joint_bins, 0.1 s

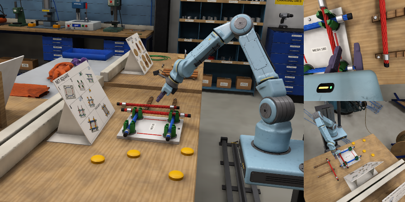R joints 58 35 46 114 120 -14 38, 584 -183 106, 58 0 -82, 1 -100 0, 32. Torso joints 522. Camera 388 1427 616, 14 -94 -31, -99 -16 4

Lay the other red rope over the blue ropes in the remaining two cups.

140 136 137 122 131 122 117 115 128
